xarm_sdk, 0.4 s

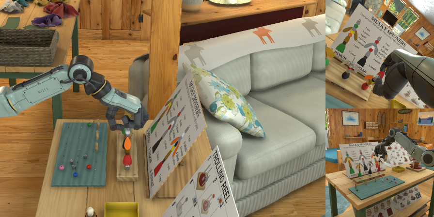R 741 -242 1047, 9 -1 -100, 93 -36 9, 13, tips 22 33 129, 23 79 130, 8 52 89, -13 48 79. Camera 199 -1578 1865, 39 80 -45, 91 -42 5
arm.set_servo_cartesian([740.9, -241.8, 1046.6, 174.7, -1.1, 69.2])
arm.set_gripper_position(96)
arm.move_thumb(22.1, 33.5, 128.8)
arm.move_index(23.3, 78.8, 130.4)
arm.move_middle(8.2, 52.4, 88.7)
arm.move_ring(-13.2, 48.2, 79.2)

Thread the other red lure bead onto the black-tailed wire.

arm.set_servo_cartesian([719.6, -247.7, 1060.2, 175.6, -1.1, 59.6])
arm.set_gripper_position(97)
arm.move_thumb(22.1, 33.3, 128.8)
arm.move_index(23.1, 78.6, 130.9)
arm.move_middle(8.2, 52.4, 89.0)
arm.move_ring(-13.2, 48.2, 79.4)
